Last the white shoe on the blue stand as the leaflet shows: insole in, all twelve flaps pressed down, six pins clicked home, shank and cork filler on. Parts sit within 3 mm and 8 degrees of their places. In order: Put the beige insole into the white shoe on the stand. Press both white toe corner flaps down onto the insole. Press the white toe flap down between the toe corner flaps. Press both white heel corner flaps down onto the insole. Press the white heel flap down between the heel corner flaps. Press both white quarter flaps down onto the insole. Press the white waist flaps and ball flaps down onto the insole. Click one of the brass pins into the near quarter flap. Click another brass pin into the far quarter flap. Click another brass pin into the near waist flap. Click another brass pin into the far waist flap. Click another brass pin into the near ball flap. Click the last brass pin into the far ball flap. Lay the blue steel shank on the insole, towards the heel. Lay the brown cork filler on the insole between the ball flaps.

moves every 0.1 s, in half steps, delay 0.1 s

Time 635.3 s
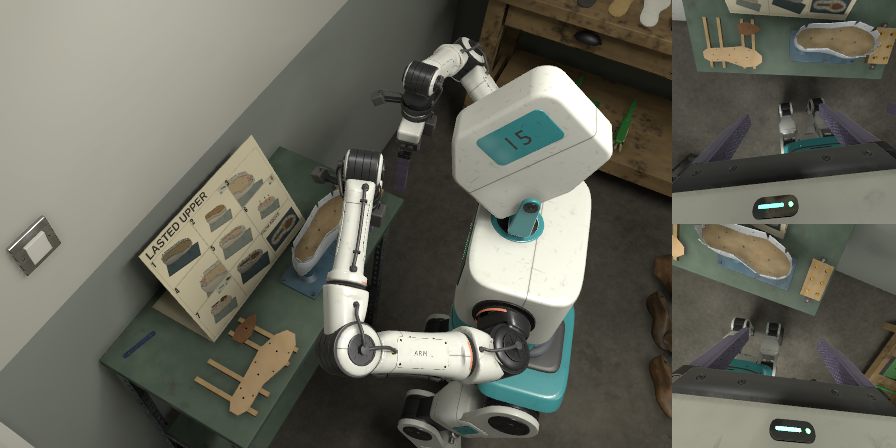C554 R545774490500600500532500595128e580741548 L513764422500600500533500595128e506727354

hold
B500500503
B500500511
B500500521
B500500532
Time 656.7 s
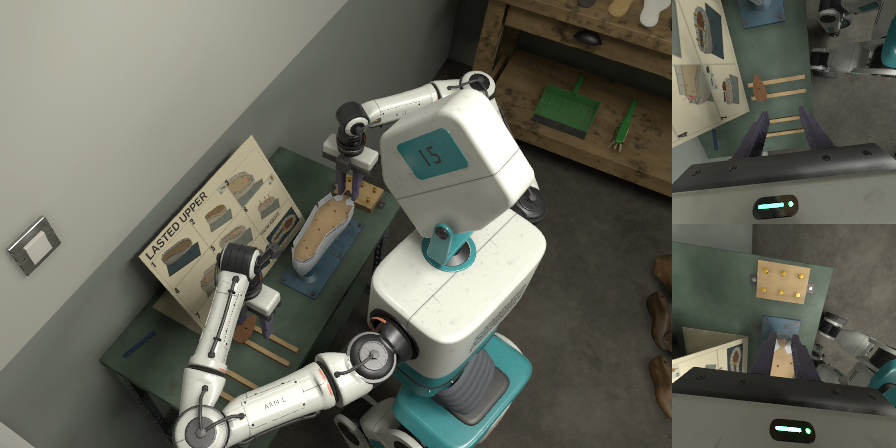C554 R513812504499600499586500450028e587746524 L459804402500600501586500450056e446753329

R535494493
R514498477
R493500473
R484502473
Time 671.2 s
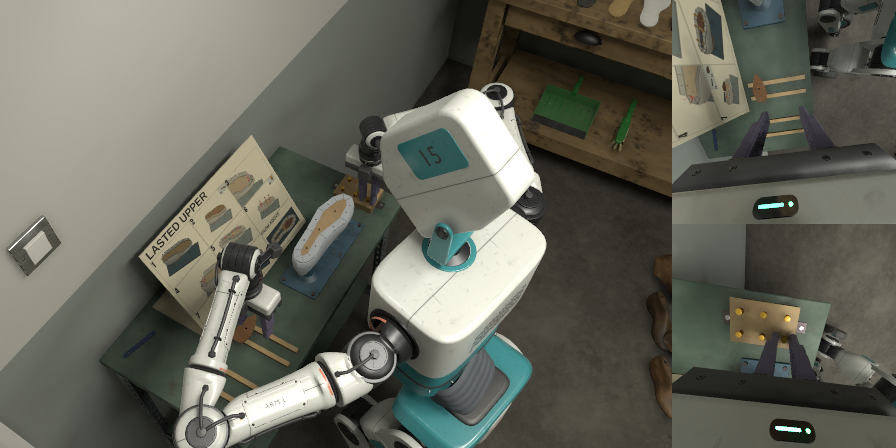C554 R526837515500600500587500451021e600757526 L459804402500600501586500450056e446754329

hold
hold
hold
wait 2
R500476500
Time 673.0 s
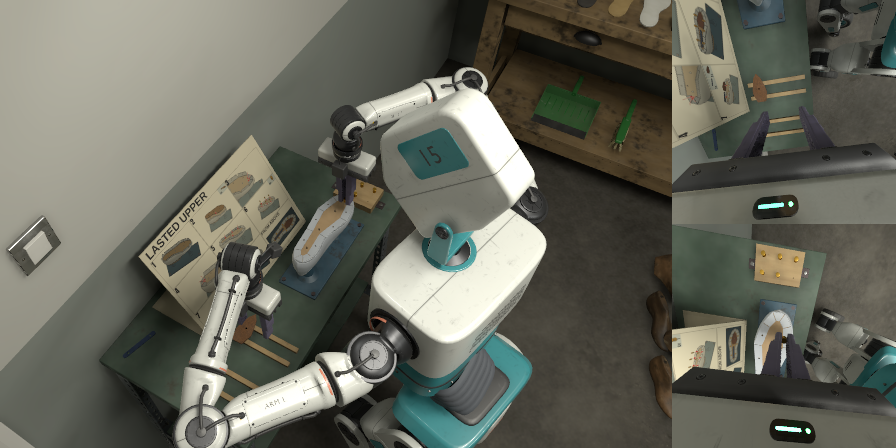C554 R506804485501600500587499450009e573740518 L459804402500600501586500450056e446754330

R443502411
R444500415
R447500420
R460500440
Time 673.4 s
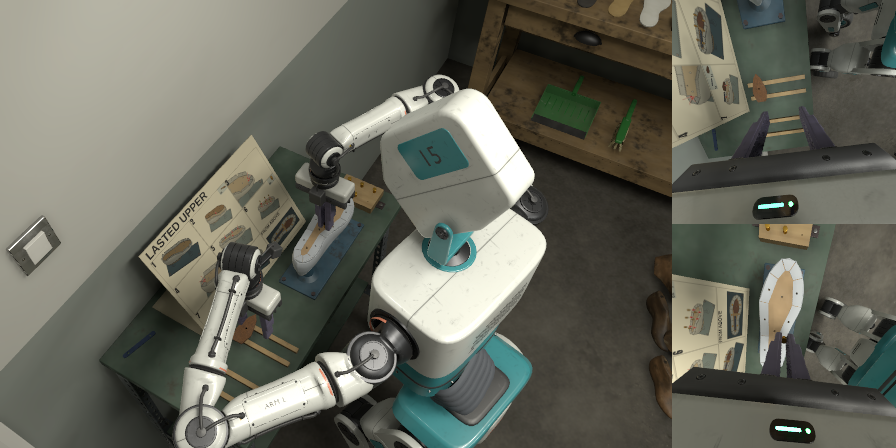C554 R494804466501600500587499450009e556738508 L459804402500600501586500450056e446754330

R475500460
R488500482
hold
hold
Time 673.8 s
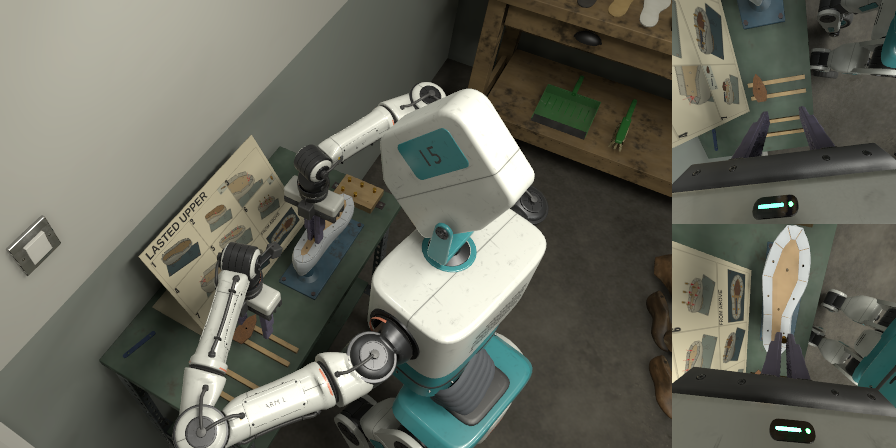C554 R491804461500600500587500450009e552738504 L459804402500600501586500450056e446754330

R500500500
hold
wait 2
R500510500502502501500
R502520501
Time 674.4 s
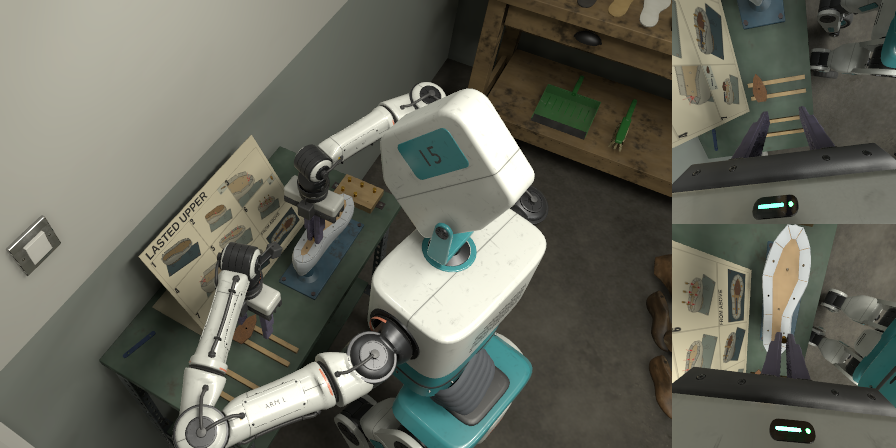C554 R491805461500600500587500450009e552738504 L459804402500600501586500450056e446754329

R502522501
R500520500
R500520500
R500522500
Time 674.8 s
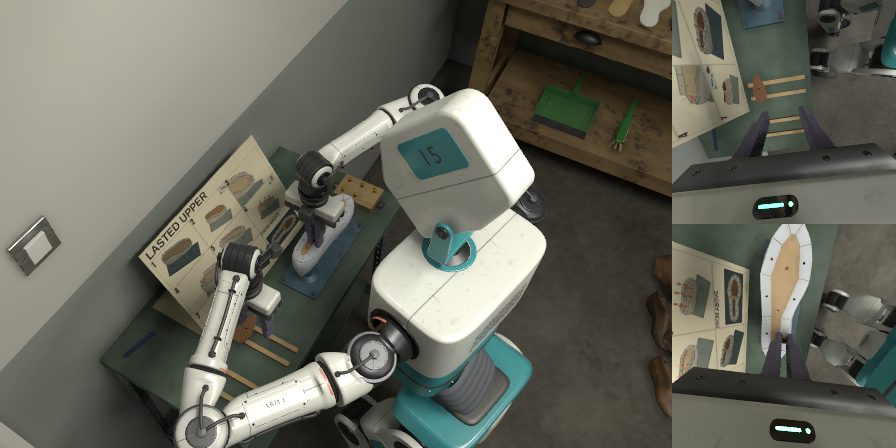C554 R491809461500600501586501450009e551740505 L459804402500600501586500450056e446754329

R500522500
R500522500
hold
R500514500
